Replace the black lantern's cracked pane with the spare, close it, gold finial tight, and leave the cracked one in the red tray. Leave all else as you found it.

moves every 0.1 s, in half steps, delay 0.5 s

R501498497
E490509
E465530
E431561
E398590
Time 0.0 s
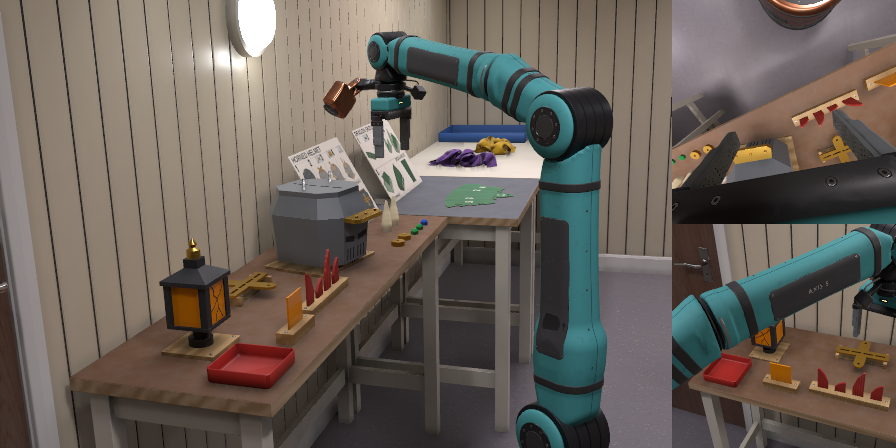C514 R528578721500600500445500417110

E377609
E373612
E388598
E421569
hold
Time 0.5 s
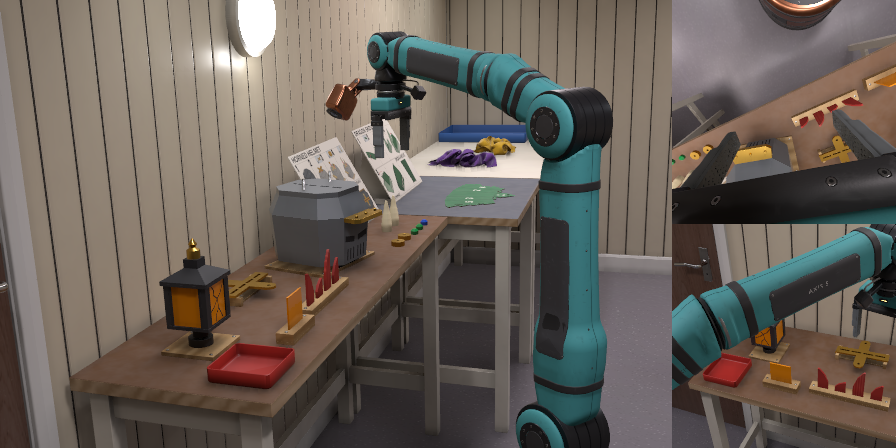C514 R528578721500600500445500417110

hold
hold
hold
hold
hold
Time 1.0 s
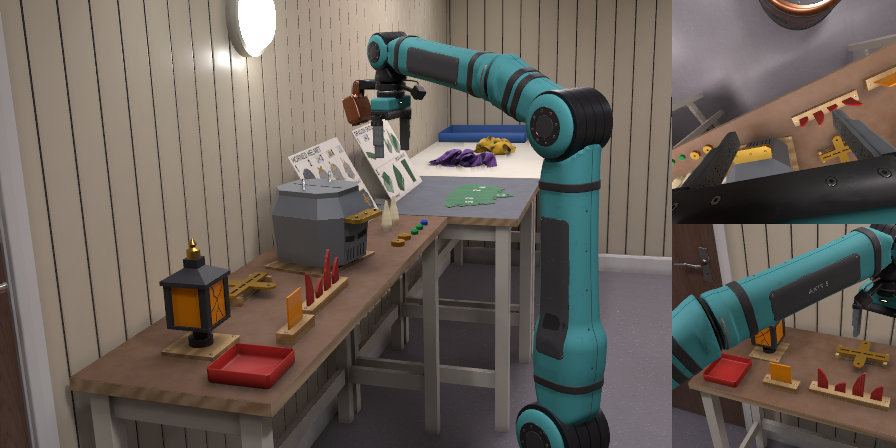C514 R528578721500600500445500417110

R499498496500502500460
R491498489500506500460
R474498479500516500460
R446500459500530500472
R419502442500546500500
R400502428500556500500
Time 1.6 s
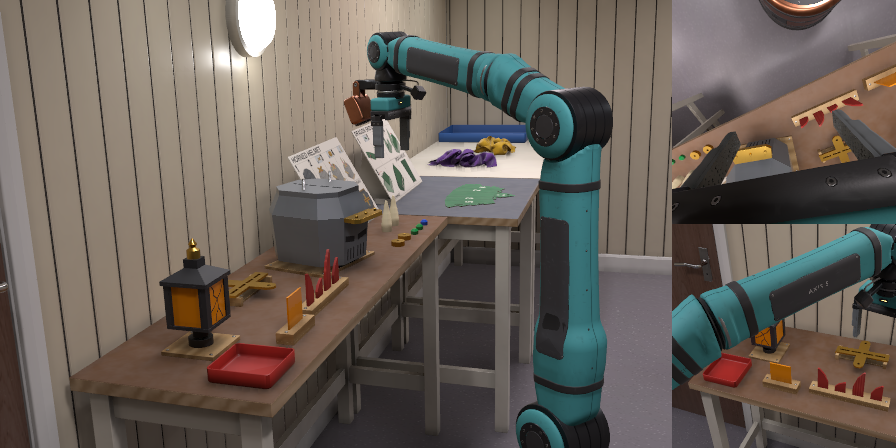C514 R528578721500600500445500417108

R392502423501560501500
R390504421501562501500
R389504421502564501500
R390504419499564502500
R388502420499564502500
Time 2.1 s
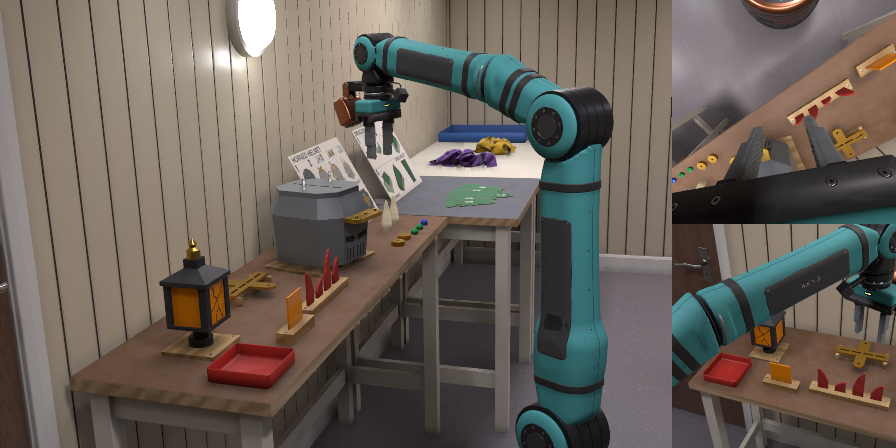C514 R518578714500600500429500429048

R390502419499564502500
R388502419499564502500
R388504421498564502500
R390504421498564502500
R389504422498564500500
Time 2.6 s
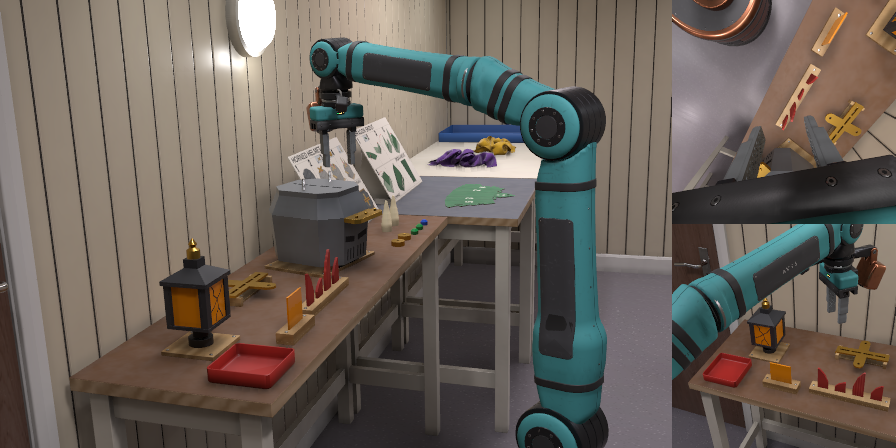C514 R494580698501600500405501469048

R390504420500564500500
R389504420500564500500
R389504420501562502500
R388504422499562503500
R390502423499562503500
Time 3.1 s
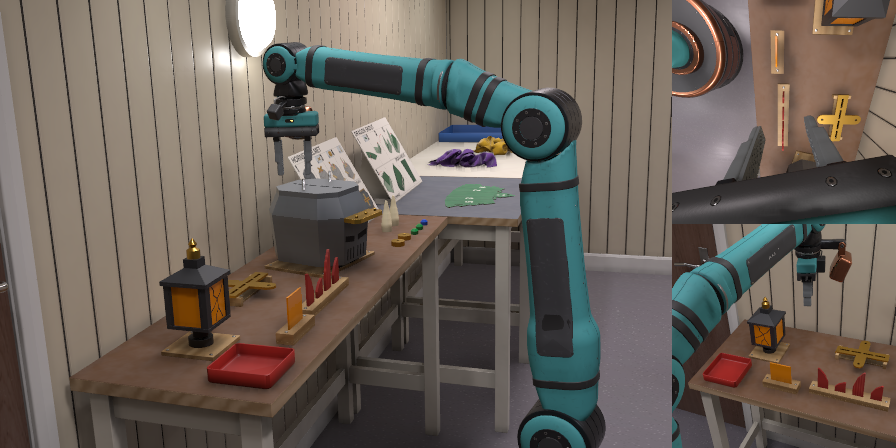C514 R470581681500600500401500516048

R391504424498564501500
R391506424498564501500
R397518427499562501500
R409536435499558502500
R437564454499540502500
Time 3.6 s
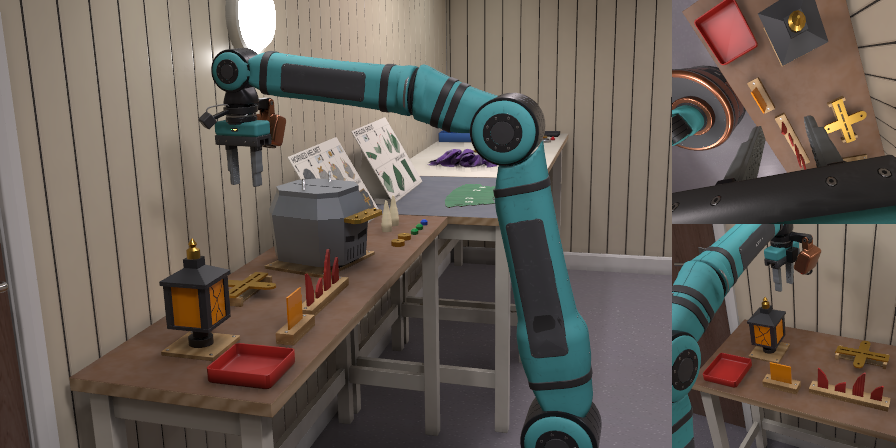C514 R446582664500600501420500560048

R464584475
R489580490
R499562497498500499500
R503534499
R502514501
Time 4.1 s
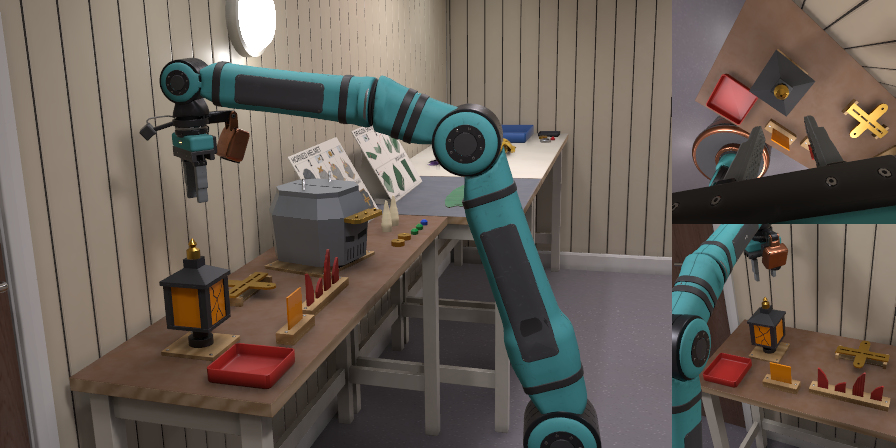C514 R423586648500600501455500589048

hold
hold
hold
hold
R504496502
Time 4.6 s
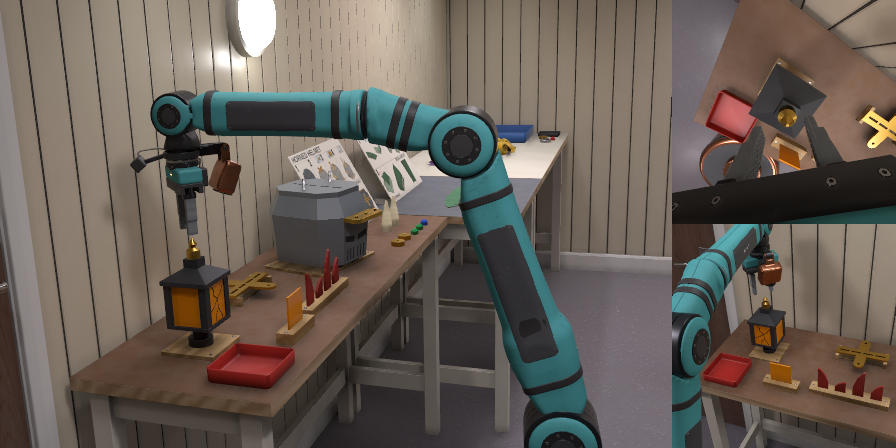C514 R420601646501600500459500591048

R505494502
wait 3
R504510500
R505524502
R507546503
R508558506
R506556505
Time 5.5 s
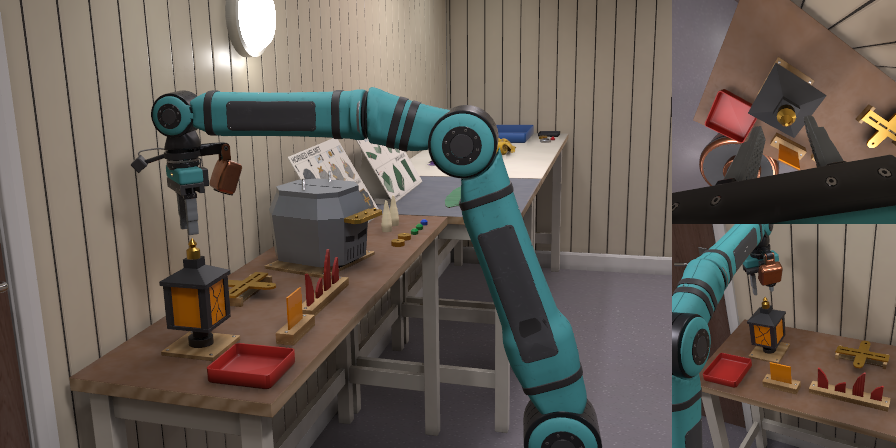C514 R420600646501600500459500591048

R506544505
R505524502
hold
hold
R502498501499500502460
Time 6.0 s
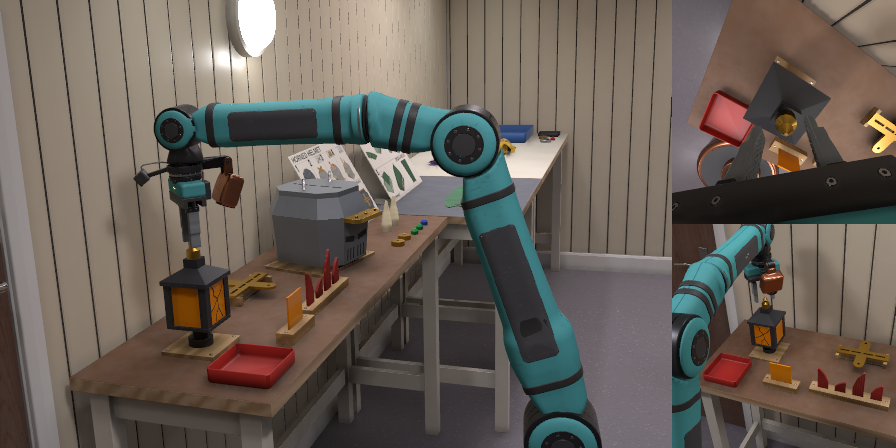C514 R421609647501600500459501591048

R502498501499500502460
R502498501500500500460
hold
hold
hold
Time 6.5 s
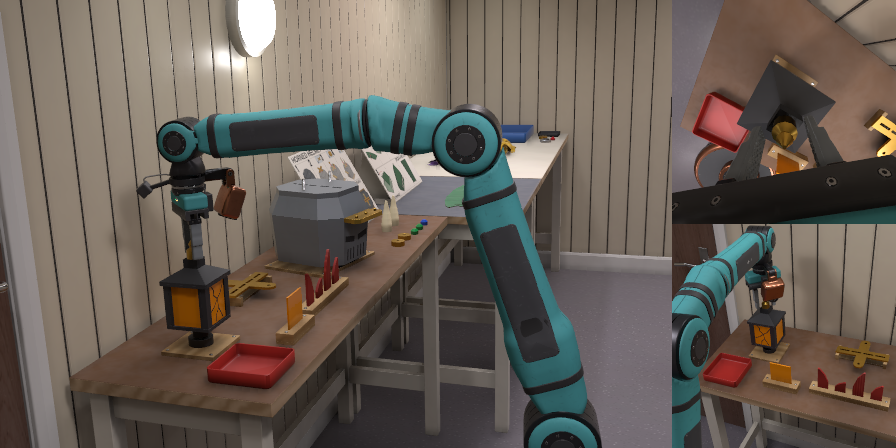C514 R421613647501600500459500591048

R504496500500476500500
R504496500500450500500
R504496500500414500500
R504496500500388500500
R504496498500372500500
R504496499500366500500
R504496500500366500500
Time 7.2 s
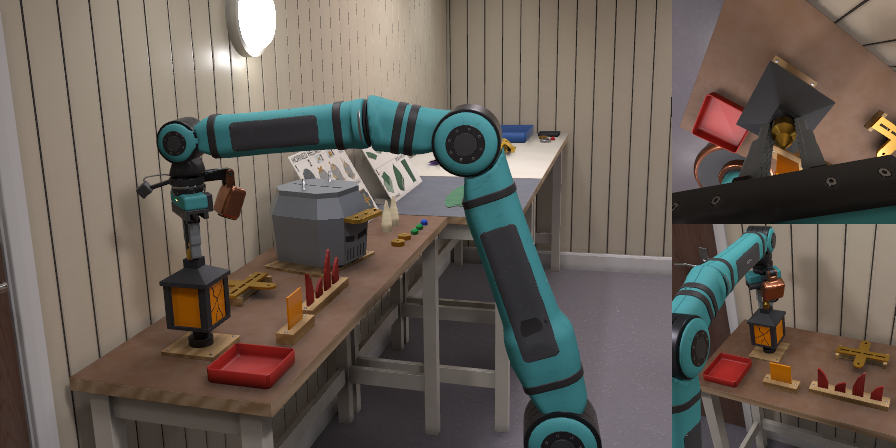C514 R421613647500600500457500590027

R504496499500364500500
R504496499500364500500
R504494498500364500500
R504494499500366500500
R505494498500366500500
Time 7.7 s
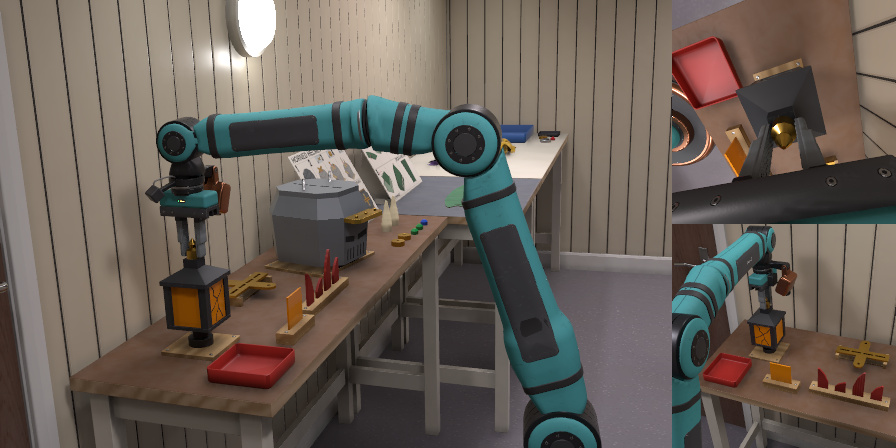C514 R421613647500600500403500524027

R506494499500366500500
R507494499500364500500
R506494499500364500500
R506494500500364500500
R506494499500366498500
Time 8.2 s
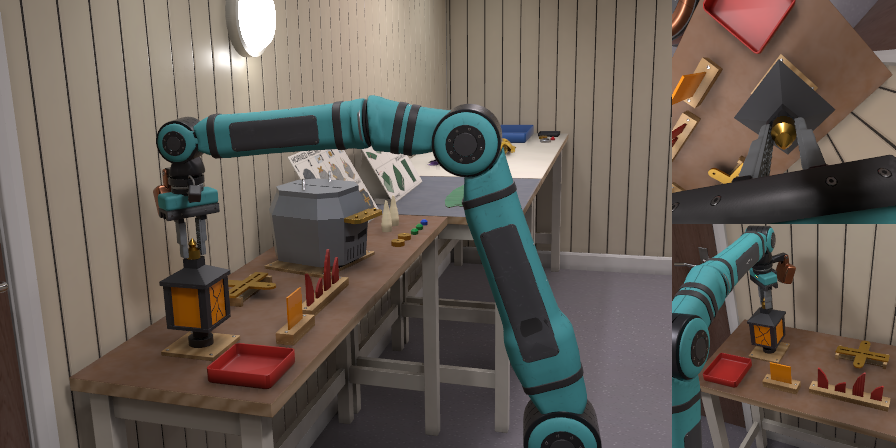C514 R421613647500600500421500438027

R506494501500366498500
R506492500500366500500
R506492501500364500500
R506492500500364500500
R506492501500364500500
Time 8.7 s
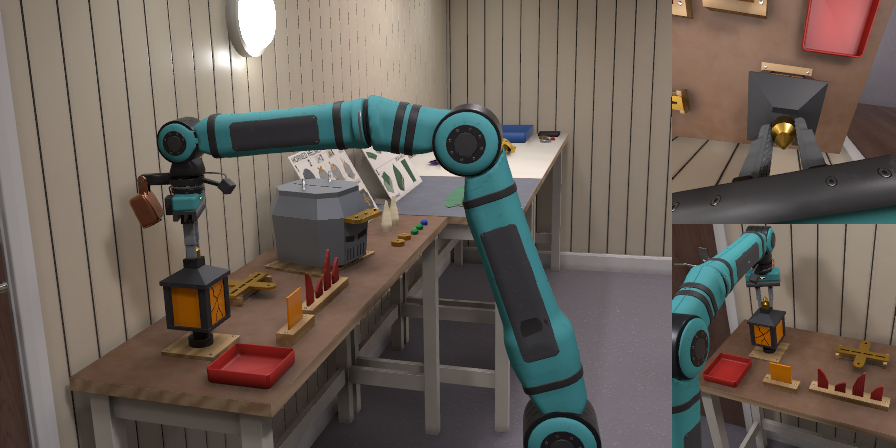C514 R421613647500600500510500401027

R504492500500366500500
R504492501500366500500
R504492500500366500500
R504492501500366500500
R504492501500382500500
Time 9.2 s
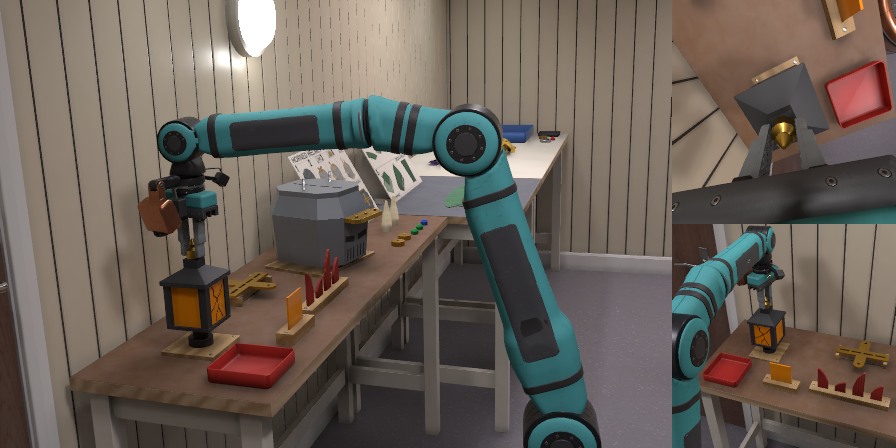C514 R421613647500600500589500455027

R504492500500406500500
R504492501500440500500
hold
hold
hold
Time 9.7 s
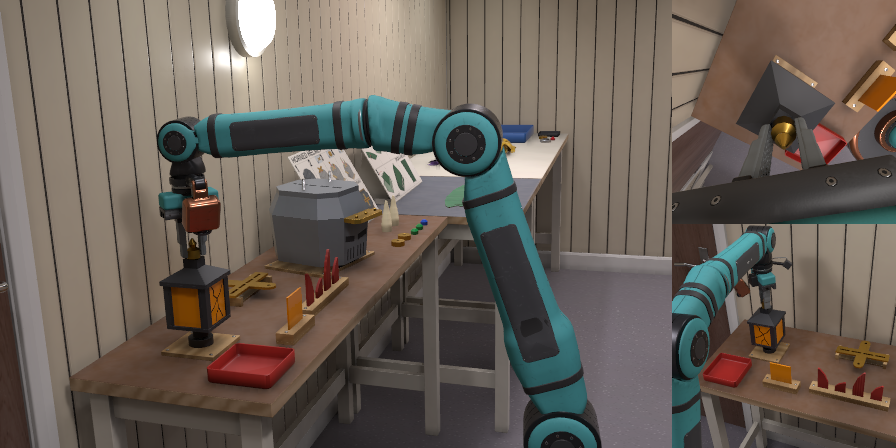C514 R421613647500600500586500551027

hold
R504492499500500500513
hold
hold
R501498502
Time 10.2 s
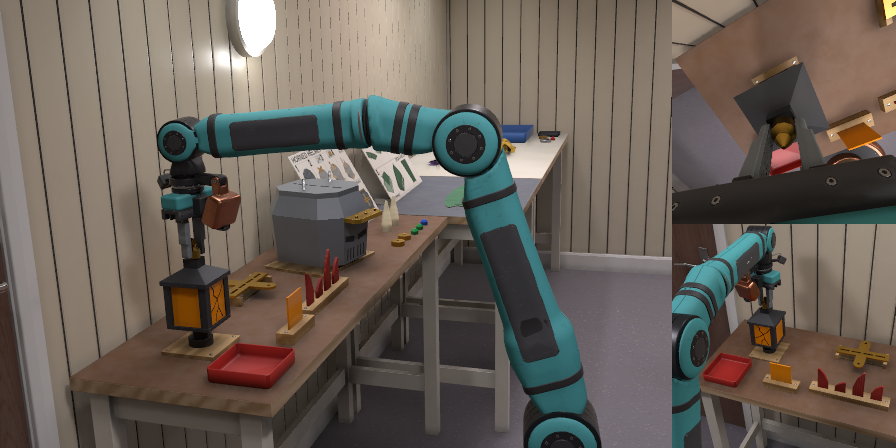C514 R421613647500600500555500583027

R501500502500510500500
R503498501500530500500
R503498501500560500500
R503498500500594500500
R503498500500620500500
R503498500500634500500
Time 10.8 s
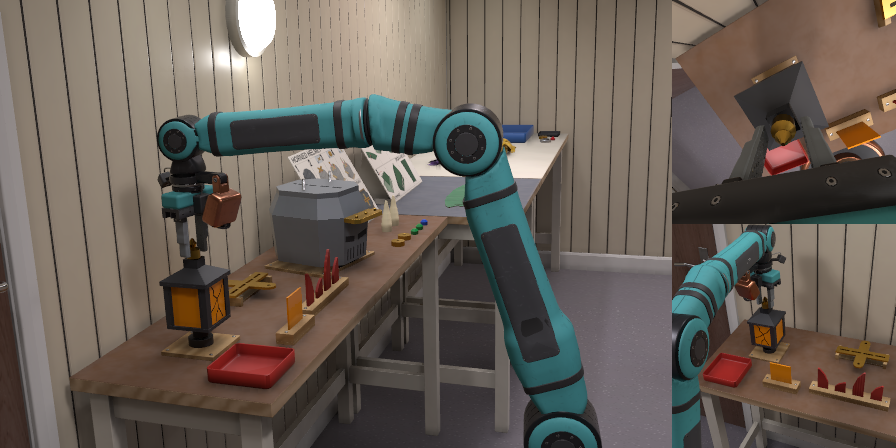C514 R421612647500600500555500583040

R503498499500638500500
R502498501500640500500
R502498502500640500500
R504498501500640502500
R504498501501640502500
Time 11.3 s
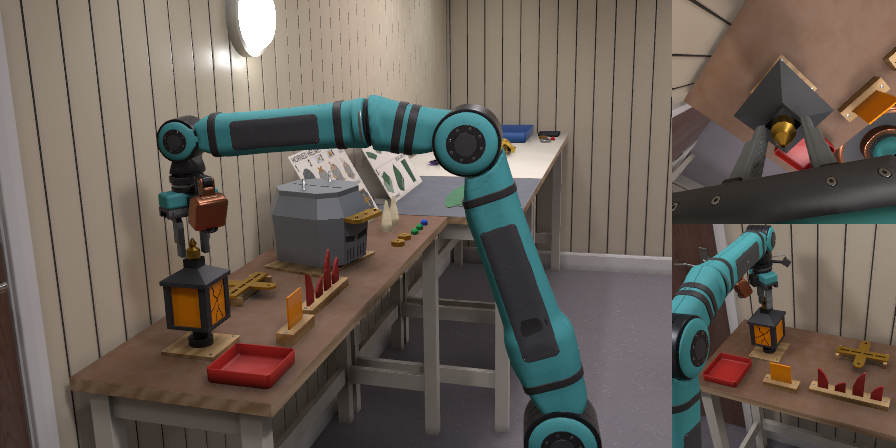C514 R421613647500600500588500548040

R504496500501638502500
R503496500500638500500
R502498501500638500500
R502498501500640500500
R502498500500640500500
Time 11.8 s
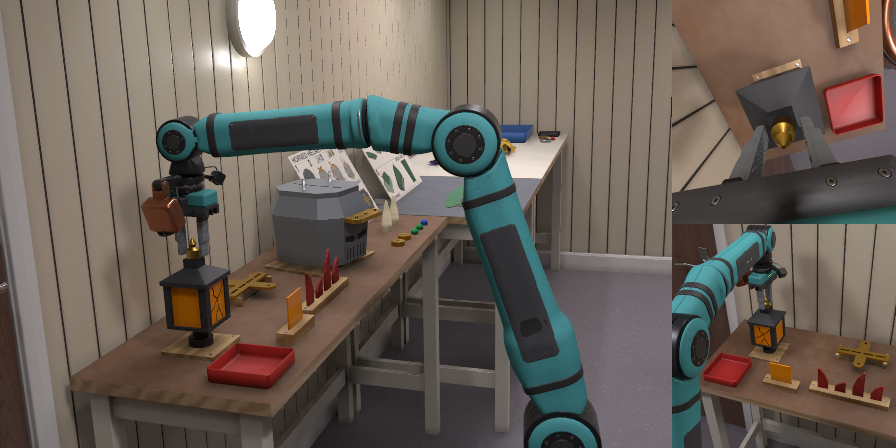C514 R421613647500600500586499448040

R502498500500640500500
R504498499502640500500
R503498501502640499500
R503498500500638500500
R502498501500638500500
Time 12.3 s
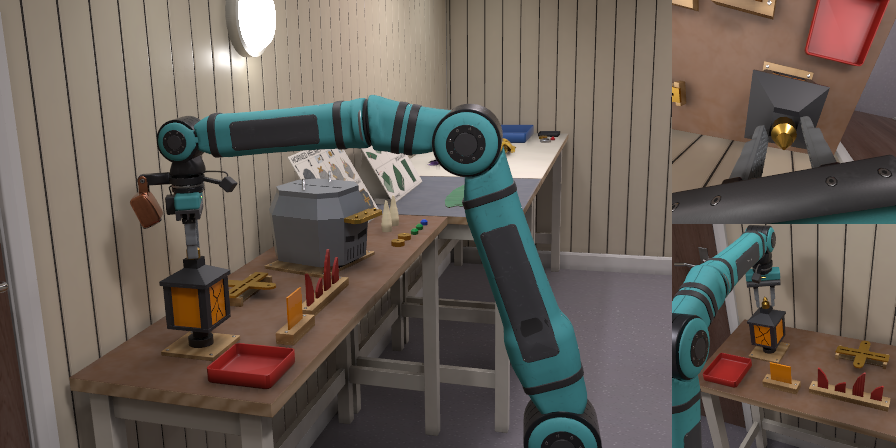C514 R421613647500600500499500400040

R503498499500638500500
R503496499502640501500
R504498500502640500500
R502498502500640500500
R503498501500632500500
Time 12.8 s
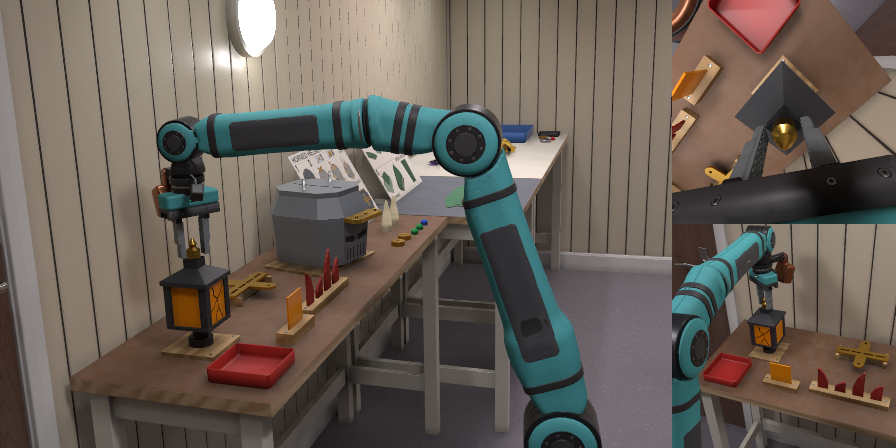C514 R421613647500600500408500461040

R503498501500610500500
R503496500500582500460
R503496500500546500500
hold
hold
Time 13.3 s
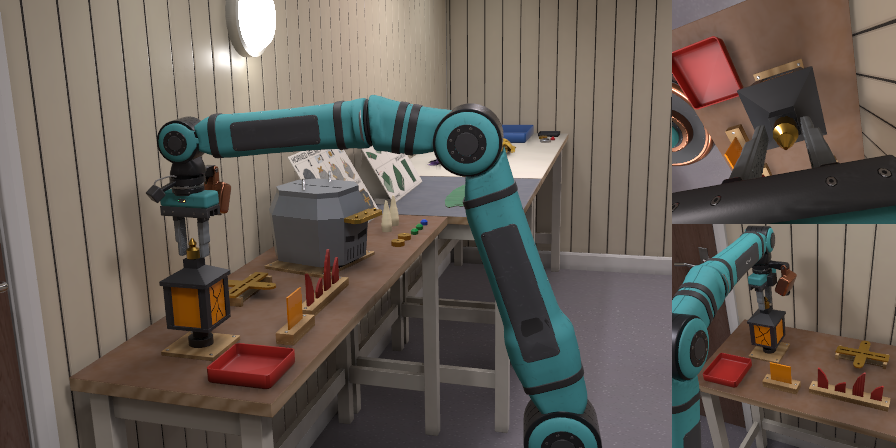C514 R421613647500600500414500551040

R503496499498492499500
R503496499498472499500
R503496499498444499500
R503496499498408499500
R504496498498380499500
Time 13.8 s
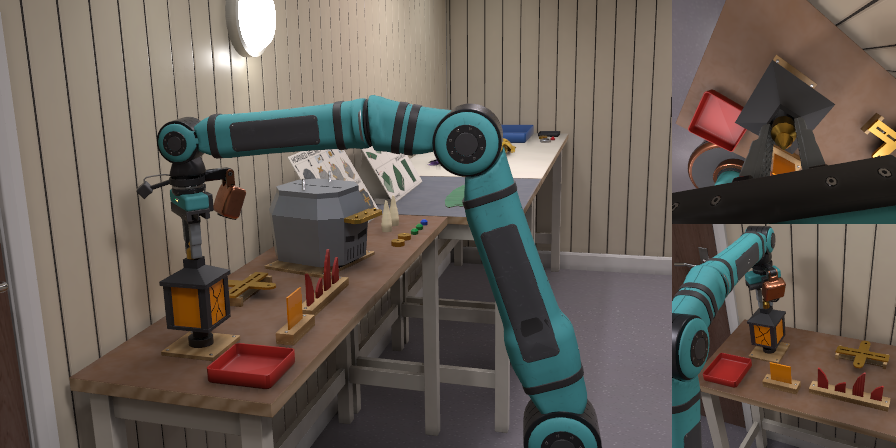C514 R421613647500600500456500590026

R504496498499364499500
R503496498499358498500
R504496498499358498500
R503494497500358498500
R504494498500358498500
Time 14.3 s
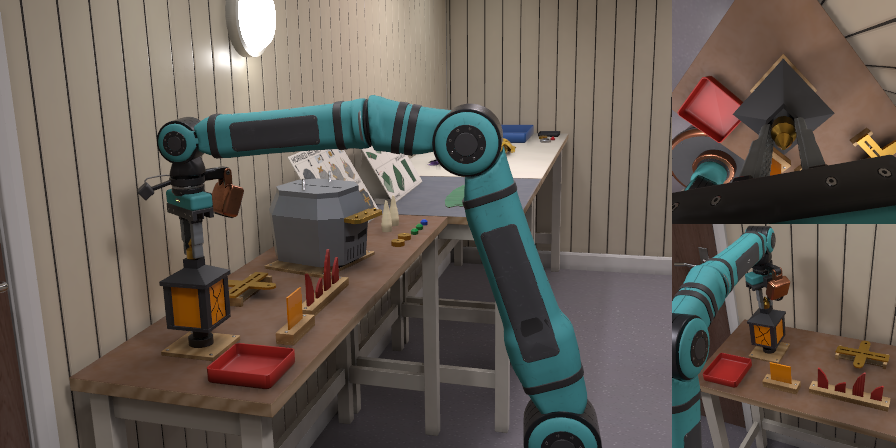C514 R421613647500600500434500575026

R504494499500358498500
R505494498501358498500
R506494499501358498500
R506494497501358499500
R506494499502358499500
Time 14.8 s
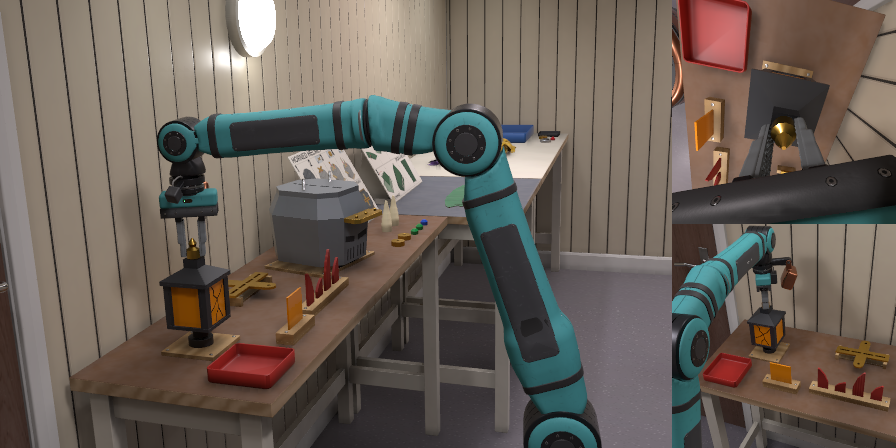C514 R421613647500600500402500483026

R506494498502358499500
R506494499502358500500
R506494498502358500500
R506492500502358501500
R504492500502358501500
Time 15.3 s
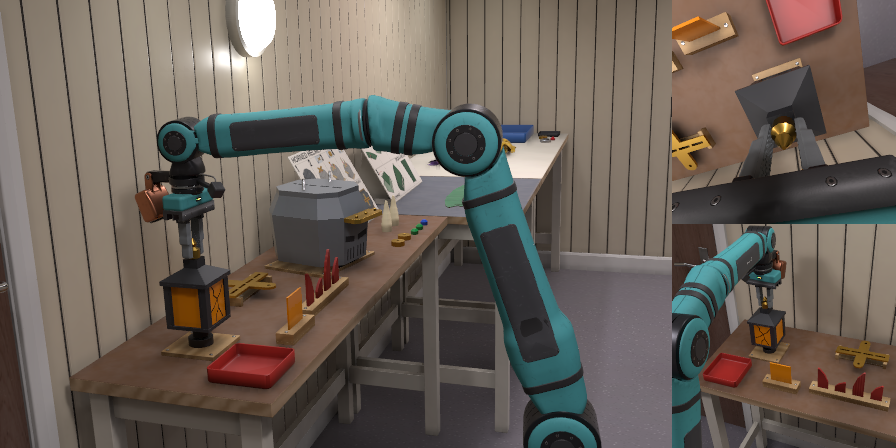C514 R421613647500600500466500406026

R506492499502358501500
R506492501501358502500
R504492500501358502500
R504492501500358502500
R504492500500360502500
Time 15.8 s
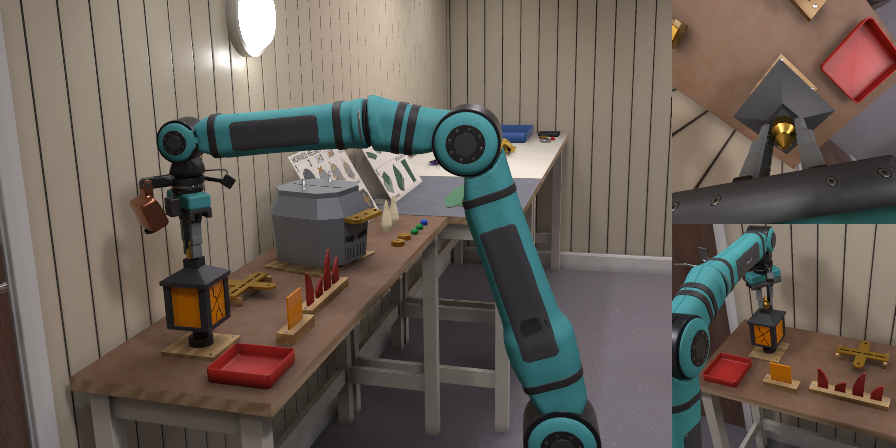C514 R421613647500600500564500423026

R504492501500364502500
R504492500499386502500
R503492499500414500500
R503492500500450500500
hold
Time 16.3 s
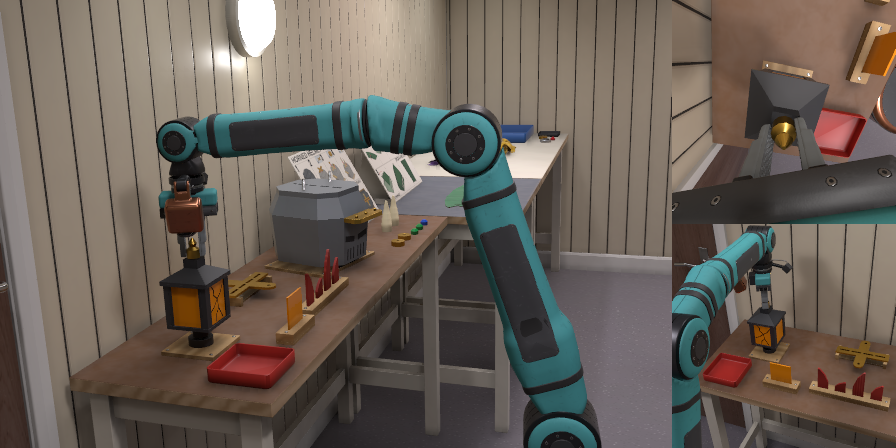C514 R421613647500600500599500517026

hold
hold
R503492501498500501514
hold
hold
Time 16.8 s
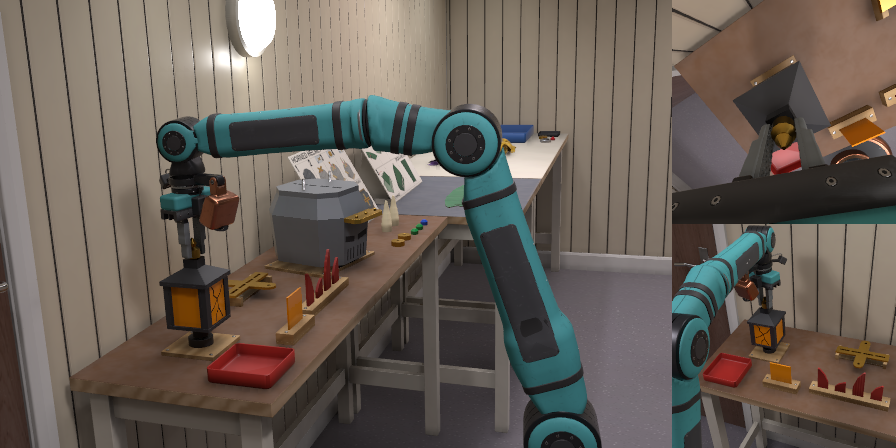C514 R421613647500600500558500582026

R503498501500500500500
hold
R503498501500514500500
R503496501500536500500
R503498501500572500500
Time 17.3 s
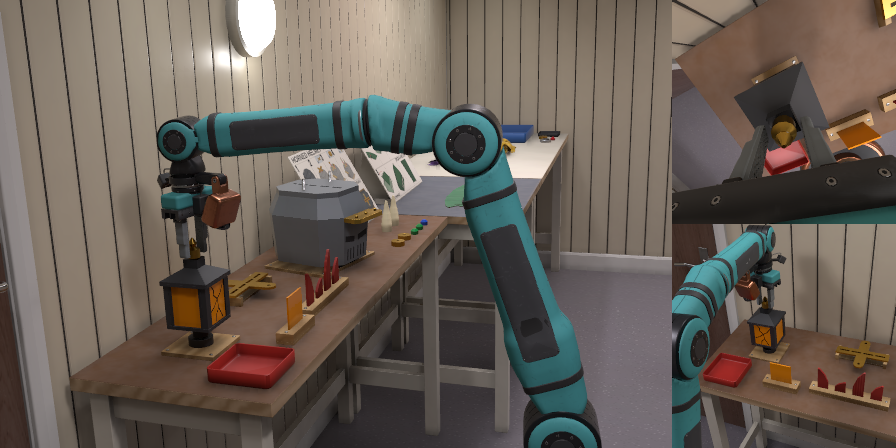C514 R421612647500600500555500583040

R503498500500604500500
R503498500500626500500
R503498500500636500500
R502498501500638500500
R504498501502640500500
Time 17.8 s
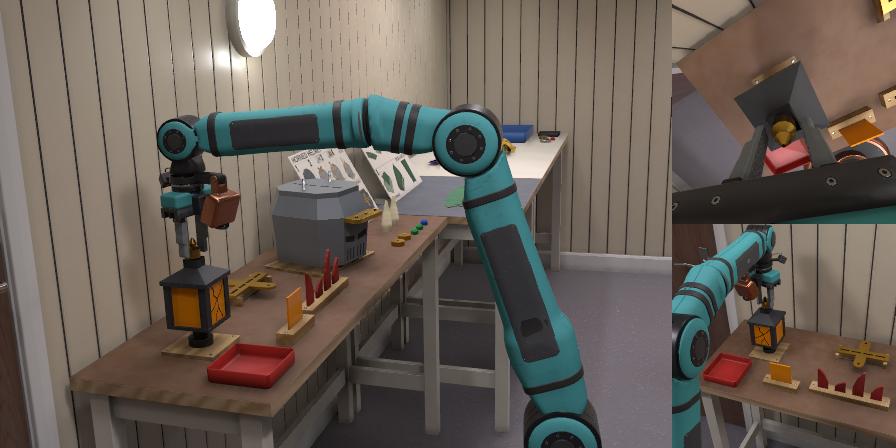C514 R421612647500600500561500579040

R504498502500640500500
R504498501500640502500
R503498501501640502500
R503496501501638502500
R503496500500638500500
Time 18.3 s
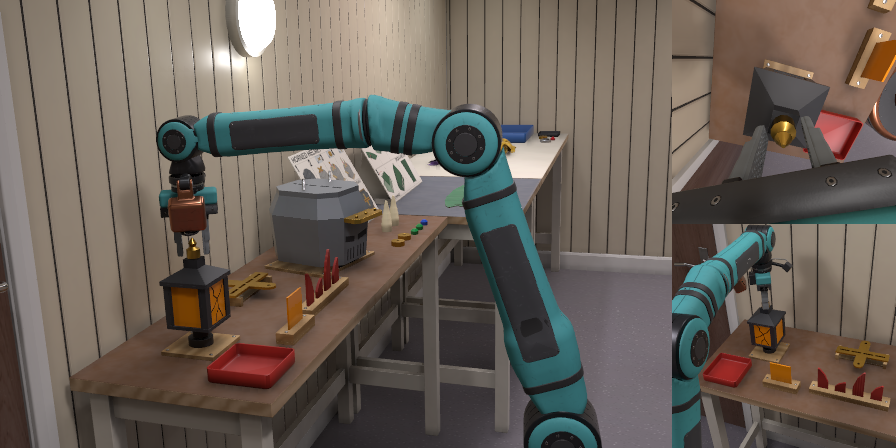C514 R421613647500600500600500502040

R503498499500638500500
R502498501500640500500
R502498500500640500500
R502498500500640500500
R504498501500640500500
